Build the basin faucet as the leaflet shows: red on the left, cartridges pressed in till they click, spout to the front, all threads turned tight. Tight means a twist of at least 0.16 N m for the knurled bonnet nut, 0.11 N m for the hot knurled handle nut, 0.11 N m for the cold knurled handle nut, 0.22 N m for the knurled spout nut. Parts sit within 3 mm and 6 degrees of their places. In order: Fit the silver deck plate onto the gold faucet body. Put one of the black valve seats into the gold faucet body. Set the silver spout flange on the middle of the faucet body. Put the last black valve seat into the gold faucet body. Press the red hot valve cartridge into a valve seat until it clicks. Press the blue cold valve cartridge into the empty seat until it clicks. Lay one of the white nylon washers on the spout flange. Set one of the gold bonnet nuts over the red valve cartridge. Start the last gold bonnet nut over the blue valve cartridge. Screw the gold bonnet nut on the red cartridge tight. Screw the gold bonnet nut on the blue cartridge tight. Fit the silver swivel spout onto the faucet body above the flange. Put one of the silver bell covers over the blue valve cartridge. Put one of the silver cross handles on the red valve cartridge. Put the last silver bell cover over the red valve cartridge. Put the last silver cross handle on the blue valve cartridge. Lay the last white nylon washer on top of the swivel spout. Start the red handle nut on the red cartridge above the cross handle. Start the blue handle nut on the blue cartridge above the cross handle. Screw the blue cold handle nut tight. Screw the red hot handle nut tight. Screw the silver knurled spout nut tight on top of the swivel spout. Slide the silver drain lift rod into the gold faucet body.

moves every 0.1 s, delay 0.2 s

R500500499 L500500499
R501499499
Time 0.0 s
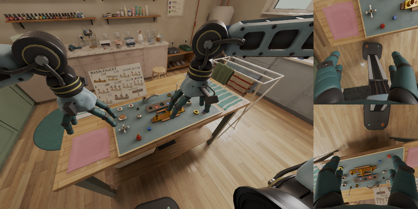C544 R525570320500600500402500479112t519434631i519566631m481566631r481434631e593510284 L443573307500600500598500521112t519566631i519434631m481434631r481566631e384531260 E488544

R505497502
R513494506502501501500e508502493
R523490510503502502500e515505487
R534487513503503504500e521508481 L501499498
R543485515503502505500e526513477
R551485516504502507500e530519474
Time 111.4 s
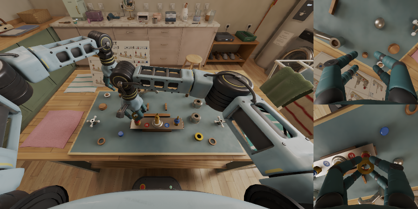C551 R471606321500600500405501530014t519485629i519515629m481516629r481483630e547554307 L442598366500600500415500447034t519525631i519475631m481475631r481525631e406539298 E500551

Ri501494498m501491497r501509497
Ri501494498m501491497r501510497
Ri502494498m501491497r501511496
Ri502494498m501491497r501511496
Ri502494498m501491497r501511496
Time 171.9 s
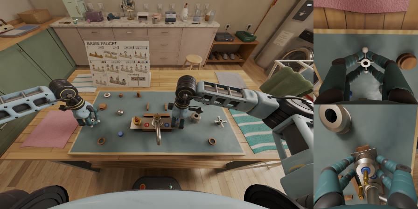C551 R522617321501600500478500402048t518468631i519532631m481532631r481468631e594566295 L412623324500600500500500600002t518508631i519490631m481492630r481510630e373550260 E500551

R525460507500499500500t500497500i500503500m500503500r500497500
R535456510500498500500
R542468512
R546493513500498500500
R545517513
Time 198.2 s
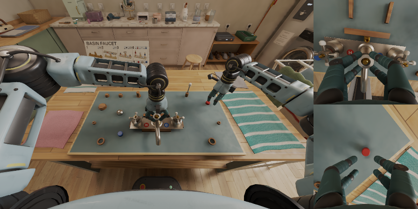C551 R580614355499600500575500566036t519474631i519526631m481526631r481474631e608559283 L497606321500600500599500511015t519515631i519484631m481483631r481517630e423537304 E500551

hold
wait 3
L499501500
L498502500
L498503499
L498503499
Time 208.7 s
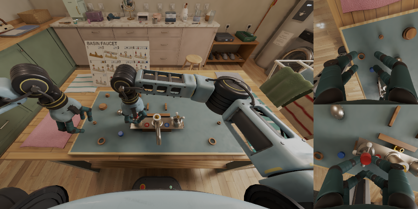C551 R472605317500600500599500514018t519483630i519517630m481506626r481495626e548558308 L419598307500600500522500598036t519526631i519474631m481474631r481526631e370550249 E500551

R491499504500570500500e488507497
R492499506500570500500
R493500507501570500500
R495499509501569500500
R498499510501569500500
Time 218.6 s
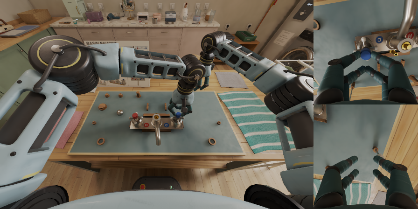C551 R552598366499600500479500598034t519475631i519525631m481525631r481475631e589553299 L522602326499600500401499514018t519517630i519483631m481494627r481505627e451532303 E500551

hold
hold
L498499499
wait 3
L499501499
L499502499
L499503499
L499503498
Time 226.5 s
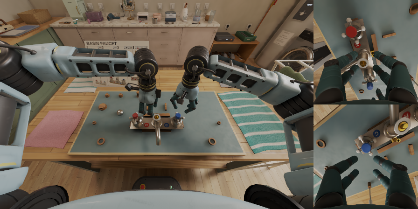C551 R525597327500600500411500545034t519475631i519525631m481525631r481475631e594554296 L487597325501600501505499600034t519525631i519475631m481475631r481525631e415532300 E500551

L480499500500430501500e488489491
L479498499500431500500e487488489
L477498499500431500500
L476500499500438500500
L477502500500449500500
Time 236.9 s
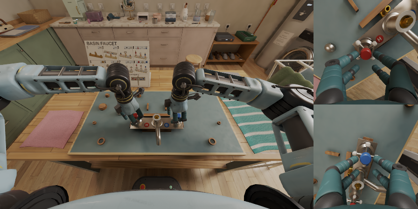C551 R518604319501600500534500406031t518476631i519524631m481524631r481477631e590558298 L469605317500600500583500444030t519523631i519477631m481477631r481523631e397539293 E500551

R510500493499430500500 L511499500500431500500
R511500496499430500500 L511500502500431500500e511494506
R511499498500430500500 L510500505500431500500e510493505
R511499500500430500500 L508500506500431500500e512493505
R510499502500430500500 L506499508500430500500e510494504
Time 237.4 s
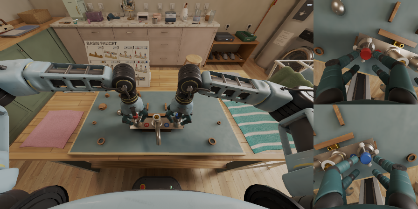C551 R521604316500600500598500482031t518476631i519524631m481524631r481477631e594558296 L473605317500600500591500542030t519523631i519477631m481477631r481523631e401537295 E500551

R510500505500430500500 L504499509500430500500e508494503
R508500507500430500500 L502499510501431500500e507494502
R506500508500430500500 L500500510500431500500e506494501
R504499509500431500500 L498500509500431500500
R502499510500431500500 L496499509500431500500
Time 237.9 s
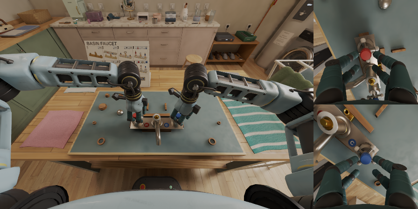C551 R526605318500600500557500582031t518476631i519524631m481524631r481477631e598558293 L476605321500600500500500600030t519523631i519477631m481477631r481523631e405533296 E500551

R500499510500430500500 L493499508500431500500
R498499510500430500500 L492499507500431500500
R495500509500430500500e494497505 L490500504500431500500
R493500508500430500500 L489500502500430501500
R493500505500443500500t500510500i500490500m500490500r500510500 L491499501500443501500t500490500i500505500m500505500r500494500
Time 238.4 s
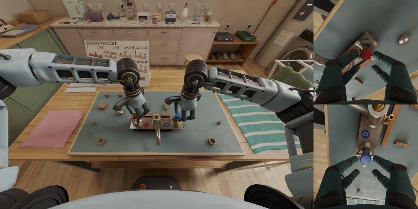C551 R526604323500600500467500595031t518476631i519524631m481524631r481477631e597557294 L474604325500600500420500560030t519523631i519477631m481477631r481523631e405531296 E500551

R496499502500465500500t500504499i500493498m500493498r500507498 L494499500500465500500
R498499500t500503500i500496500m500496500r500504500 Lt500495500i500505500m500505500r500494500
Rt500499500m500495500r500504500 Lt500501500i500505500m500505500r500494500
Rt500507498i500490497m500492498r500508498 Li500501500m500505500
Rt500514496i500480493m500482493r500518493 Lt500491497i500511496m500510496r500490496
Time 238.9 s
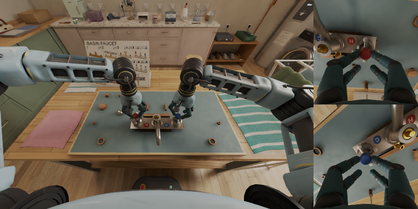C551 R524604325500600499413500549023t518480631i519519631m481517630r481483630e595557296 L471605326500600500400500492022t519518632i519480632m481482631r481518631e404529294 E500551

Rt500519493i500472487m500476488r500524488 Lt500483494i500520492m500518492r500482492
Rm500481490r500519490 Lt500478491i500527487m500523487r500476487
R502499498500512500500t500518493i500472487m500485492r500515492 L502500498500512500500m500518490r500482489
R505499496500534500500 L506499498500534500500i500528487m500515492r500485491e506501504
R506500493501554500500 L510499497500554500500
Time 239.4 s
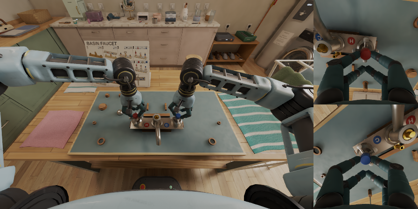C551 R524604325500600499413500549019t518482630i519517631m481505627r481495627e594557296 L471605326500600500400500492018t519517631i519482631m481494627r481505627e404529294 E500551

R506500490501565500500 L511499495501565500500r500486492
R505500489500569500500 L510499493501569500500
R503499488500570500500 L509499491500570500500
R501499487500570500500 L507499489500570500500
R498500488500570500500 L505499488500570500500e501505502
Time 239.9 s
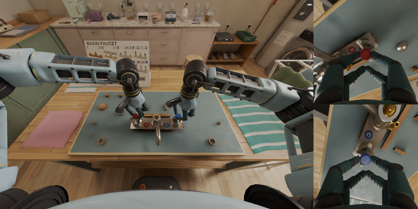C551 R526605322500600500468500595018t518482630i519517631m481505627r481495627e597557294 L474605325500600500420500560018t519516631i519482631m481494627r481505627e406531295 E500551

R496500488500570500500e499498501 L503499487500570500500
R494500489500570500500 L500499487500570500500
R492499491500570500500 L497499487500569500500
R491500493500570500500 L495499488500569500500
R489500495500569500500 L493499489500569500500e492505497
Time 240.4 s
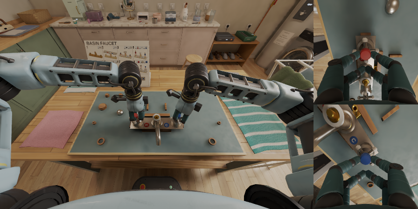C551 R525604318500600500565500576018t518483630i519517631m481505627r481495627e598557293 L476605321500600500512500599018t519516631i519482631m481494627r481505627e405534296 E500551

R489500497500569500500 L491499491500570500500e491504496
R489500499500570500500 L490499493500570500500e489505495
R489500501500570500500 L489499495500570500500e490506495
R490500504500570500500 L488499497500569500500e490508495
R491500506500570500500 L488499500500569500500e491506495
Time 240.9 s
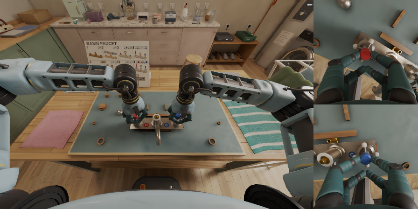C551 R521605317500600500596500472018t518483630i519517631m481505627r481495627e593558296 L473605317500600500595500530018t519516631i519482631m481494627r481505627e400537294 E500551

R493500507500570500500 L489499502500569500500e490506495
R494500508500570500500 L490499504500570500500e492506496
R497500509500570500500 L491499506500570500500e496506498
R499500510500570500500 L493499508500570500500e497505499
R501500510500569499500 L495499509500570500500e498505500
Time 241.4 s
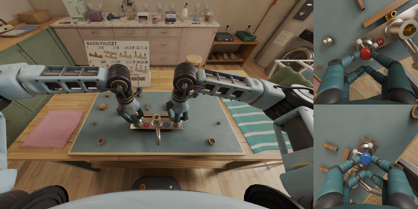C551 R517605320500600500524500403018t518483630i519517631m481505627r481495627e590558299 L468605318500600500574500433018t519516631i519482631m481494627r481505627e396540292 E500551

R503500509500569499500 L497499510500570499500e502505502
R506500508501570500500 L500499510500570500500e503503503
R508500507501570500500 L502499510500570500500
R509500505501570500500 L505499509500570500500
R510500503500570500500 L507499508500569499500
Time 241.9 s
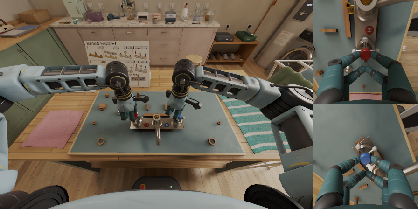C551 R519605324501600499428500430018t518483630i519517631m481505627r481495627e590559298 L467605322500600500480500402018t519516631i519482631m481494627r481505627e397541293 E500551

R509500501500557500500 L507499506500557499500
R505500500500535500500 L505499503500535500500
hold
hold
hold
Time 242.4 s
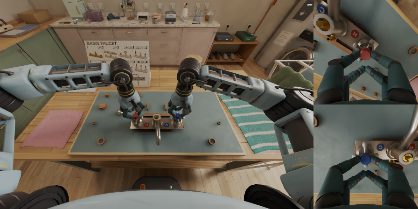C551 R522605326500600499400500502018t518482630i519517631m481505627r481495627e592560297 L469605325500600499416500445018t519516631i519482631m481494627r481505627e399543295 E500551

hold
Rt500514495i500479490m500489494r500511494 Lt500485494i500521490m500511494r500489494
Rt500505498i500492497m500496498r500504498 Lt500495498i500507497m500504498r500496498
Rt500499500i500501500m500501500r500499500 Lt500501500i500499500m500499500r500501500
Rt500497500i500503500m500503500r500497500 Lt500503500i500497500m500497500r500503500
Rt500495500i500505500m500505500r500495500 Lt500505500i500495500m500495500r500505500
Rt500494500i500506500m500511502r500489502 Lt500506500i500493500m500489502r500512502
Rm500513503r500487503 Lt500506500i500496500m500488503r500513503
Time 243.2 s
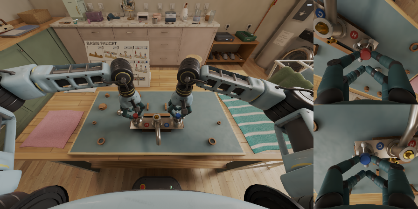C551 R522605326500600499400500506023t518480631i519519631m481508627r481492627e592560297 L469605325500600500414499449023t519519631i519480631m481492627r481507627e399543295 E500551

Rt500499500i500502500m500511503r500488503 Lt500502500i500499500m500489503r500512503
R500499499500496500500t500501500m500508502 L499499498500496500500m500492502r500508502
R497499498500477500500 L497499496500477500500e496496497
R493499498500455500500m500503501r500497501 L495499494500455500500m500497501e495496496
R491499496500439500500 L494500491500439500500e494496495
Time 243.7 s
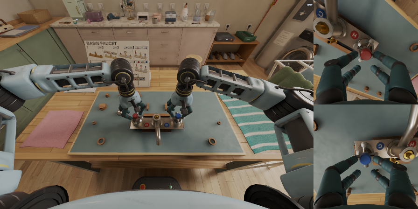C551 R522605326500600499400500504032t518475631i519524631m481520630r481479630e592560297 L469605325500600500415499448032t519525631i519476631m481479630r481521630e399543295 E500551

R490499494500433500500 L494500490500433500500e494497495
R491499492500431500500 L496500489501431500500e494496495
R493500490500431500500 L499499488500431500500e495497496
R495500489500430501500 L502499488500430500500e498497498
R497500489500430501500 L504499488500430500500e501497500
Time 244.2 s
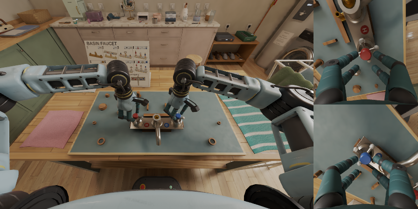C551 R518605324501600499437500423032t518476631i519524631m481523631r481477631e589559299 L467605322500600500491500400032t519524631i519476631m481477631r481523631e396541292 E500551

R500499488500431501500 L506500489500430500500e503495501
R502499488500431500500 L507500490500430500500e505494502
R504499489500431500500 L509500493500430500500e507495504
R506500490500430500500 L510499495500431500500e509494505
R508500491500430500500 L511499497500431500500e511494506
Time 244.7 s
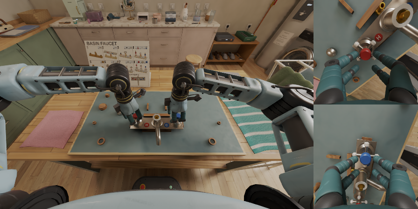C551 R518605319500600500534500406032t518476631i519524631m481523631r481477631e591558298 L469605317500600500581500442032t519524631i519476631m481476631r481523631e397539293 E500551

R509500493500430500500 L511499498500430500500e511495506
R510499495500431500500 L511500500500430500500e511495506
R511499497500431500500 L510499503500430500500e512495506
R511500499500430500500 L509499506500430500500e511494505
R511500501500430500500 L507499507500430500500e509494504
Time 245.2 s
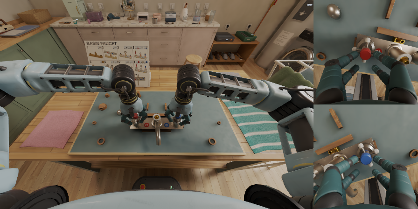C551 R521605317500600500598500482032t518476631i519524631m481523631r481477631e595558296 L473605317500600500591500541032t519524631i519476631m481476631r481523631e402536295 E500551

R510500503500430500500 L506500508500431500500e509494504
R509499505500431500500 L504500509500431500500e508494503
R507499507500431500500 L501500510500431500500
R505499509500430500500 L499499510500430500500
R503499510500430500500 L496499510500430500500
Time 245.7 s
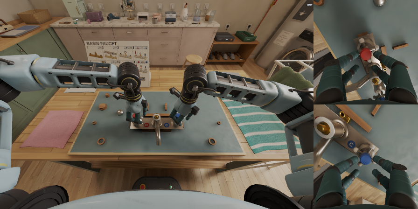C551 R525605318500600500565500576032t518476631i519524631m481523631r481477631e598557293 L476605321500600500512500599032t519524631i519476631m481476631r481523631e405534296 E500551

R501500510500430500500 L495499509500430500500
R499500510500431500500 L492500507500430501500e501492498
R496500509500431500500 L491500506500431501500
R494499508500430500500 L490499503500431500500
R493499507500434500500t500505500i500494500m500495500r500506500 L490499502501434500500t500494500i500506500m500506500r500495500
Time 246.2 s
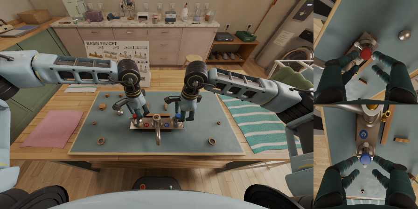C551 R526605322499600500478500597032t518476631i519524631m481523631r481477631e597557294 L474605325500600500426500568032t519524631i519476631m481476631r481523631e406532296 E500551

R494499504500453500500t500510500i500490500r500510500 L492499500500453500500t500498500i500503500m500503500r500498500
Ri500495500m500495500r500505500 Lt500492498i500512497m500512497r500489497
R499500500t500499500i500495500m500495500r500505500 L499500499500492500500t500495500i500505500m500505500r500496500
Ri500500499m500495500r500503500 L500500499r500497501
Rt500502499i500497499m500499500r500501500 Lt500501501i500498501m500502502r500499502
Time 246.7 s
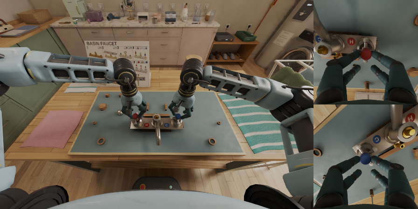C551 R524605325500600499414500551021t518481631i519519632m481519631r481483631e594558296 L471605326500600500400500493024t519520631i519480631m481481631r481519630e404530294 E500551

Rt500510497i500487495m500491496r500510496 Lt500498499i500502499m500500501r500501500
Rt500517494i500478491m500482491r500519491 Lt500491497i500514495m500511496r500490496
Rt500520492i500472486m500476487r500525487 Lt500484494i500524490m500520490r500480491
Rm500482490r500518490 Lt500481492i500528487m500524487r500476488
R500499498500503500500m500486493 L500499499500504500500m500517490r500483491
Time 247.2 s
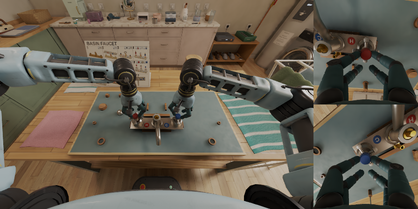C551 R524605325500600499413500550020t518482631i519518631m481510628r481492628e594558296 L471605326500600500400500492021t519519631i519482631m481486631r481515630e404530294 E500551

R502498496500523500500t500516494i500476489m500489495r500510495 L504499498500523500500t499480492i500528487r500485492
R505498493501545500500t500510497i500484494m500497499r500503499 L507498497500545500500m500515492
R506498491501561500500i500486495m500498500r500501500e508498495 L509498496500561500500e506505505
R505498489500567500500t501511496i500483493m500495498r500504498e507498495 L510499494500567500500e506505505
R503499488500569500500t501514495i500480491m500492496r500507496e506498496 L509499492500569500500e504505504
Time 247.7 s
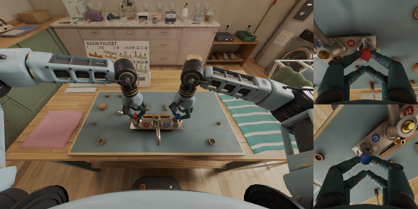C551 R525605324500600500427500568019t518482631i519517631m481507627r481495627e595558295 L472605326500600500401500515018t519517631i519483631m481495627r481506627e405531295 E500551

R501499488500570500500t501515495i500477490m500490495r500510495 L508499490500570500500e503506504
R499499488500570500500t500517493i500474488m500488493r500512493 L505499489500570500500e499506502
R496499488500570500500t500518492i500472486m500486492r500514492 L503499488500570500500
R494499489500570500500 L501499488500569500500
R492498491500570500500 L499499488500569500500
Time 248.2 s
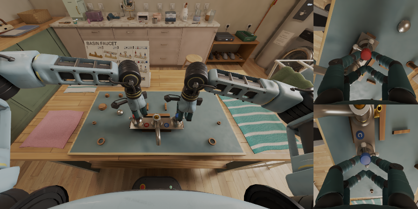C551 R526605320500600500519500598018t519483631i519517631m481507627r481495627e598557293 L475605323500600500461500592017t518517631i519483631m481495627r481506627e406533296 E500551

R491498493501570500500 L497499488500569500500
R490498494501570500500 L495499489500570500500e492505497
R489498497501570500500 L493499491500570500500e491504496
R489498499501570501500 L491499492500570500500e490504495
R489498501501570500500 L490499494500570500500e489507495
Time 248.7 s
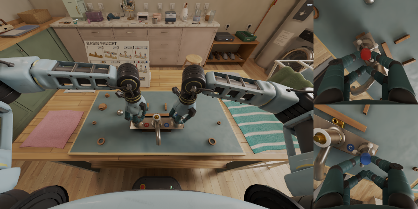C551 R523605316500600500597499523018t518483630i519517631m481506627r481495627e595558295 L475605318500600500568500574017t518517631i519483631m481495627r481506627e403536295 E500551

R489498503501570500500 L489499496500570500500e488506494
R491498505500570500500 L489499499500570500500t500482492i499528485e490507495
R492498507501570500500 L489499501500569500500e491506495
R494498508501570500500 L490499503500569500500e492506496
R496498509501569500500 L491499505500570500500e494506497
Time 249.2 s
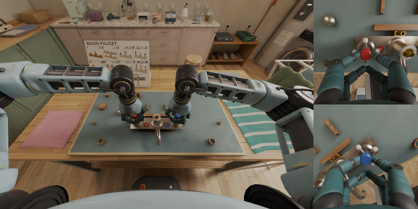C551 R519605317500600500576500435018t518483630i519517631m481506627r481495627e592559297 L471605317500600500599500489017t518517631i519483631m481495627r481506627e399538293 E500551

R499498510500569500500 L493499507500570500500e495506498
R501498510500570500500 L495499508500570500500i499528486e497504499
R503498509500570500500 L497499509500570500500i499528486e500504501
R505498508501570499500 L499499509500570500500i499528486e501504502
R507498507500569499500 L501499509500570500500i499528486e504504504
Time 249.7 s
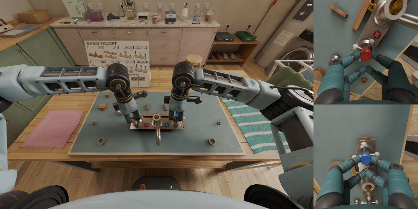C551 R517605322500600499482499402018t518483630i519517631m481506627r481495627e590559299 L467605319500600500541500409017t518517631i519483631m481495627r481506627e396541292 E500551

R509498505500570499500 L503499509500569500500i498528486e506503505
R510498503500570500500 L505499508500569500500i498528486
R510498501500566500500 L507499507500566500500i498528486
R507498500500546500500 L505499504500547500500i498528486
R503498499500524500500 L503498501500525500500i498528486
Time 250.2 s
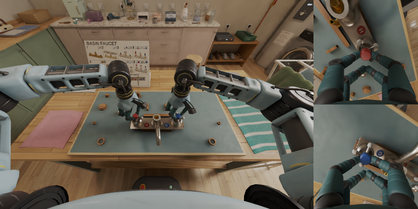C551 R520606325500600499406500466018t518483630i519517631m481506627r481495627e591560298 L467606324500600500442500418017t518517631i519483631m481495627r481506627e398542293 E500551

Li498528485
L500499499i498528486
Li498528486
Li498528486
Rt500509497i500485494m500493496r500507496 Lt500491497i499515494m500508496r500492496
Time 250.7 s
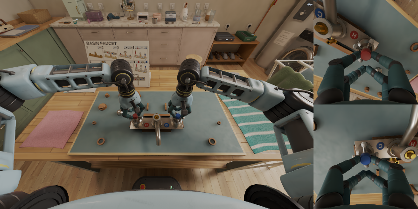C551 R522606326500600500400500506017t518483630i519517631m481506627r481495627e592561297 L469605325499600500414499449017t518517631i519483631m481495627r481506627e399543295 E500551

Rt500499500i500499500m500501500r500501500 Lt500501500i500500499m500499500r500499500
Rt500498500i500502500m500502500r500498500 Lt500502500i500498500m500498500r500502500
Rt500496500i500504500m500504500r500496500 Lt500504500i500496500m500496500r500504500
Rt500495500i500506500m500509502r500489502 Lt500506500i500494500m500489501r500510501
Rt500495500m500511503r500487503 Lt500506500i500494500m500487503r500512503
Rt500497500i500503500m500511503r500487503 L500499499t500502500i500497500m500488503r500512503
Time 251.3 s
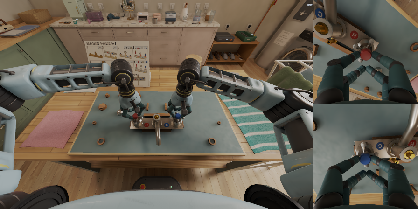C551 R522605326500600499400500506024t518479631i519520631m481509627r481493627e592561297 L469605325500600500414499449024t518521631i519480631m481492628r481509627e399543295 E500551

Rt500500501m500508502r500491502 Lm500491502
R498500498500488500500t500501500m500505501r500494501 L499499498500488500500r500505501
R495499498500464500500m500503501 L496499495500466500500r500503501
R492499497500443500500m500502501 L494499492500446500500e493498495
R490499495500432500500 L493499490500435500500e493495494
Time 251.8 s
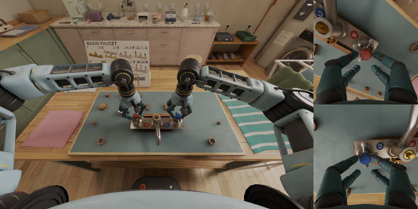C551 R522605326500600499400500503031t518476631i519523631m481521630r481479630e592561297 L469605325499600500416499446032t518524631i519476631m481479630r481521630e399543295 E500551

R490499492500429500500 L495500489500431500500r500501500e494496495
R492499490500428500500 L498500488500431500500e496495496
R494499489500427500500 L500499488500431500500
R497500488500427500500r500499501 L502499488500431500500
R499500488500427500500e503496499 L504499489500430500500
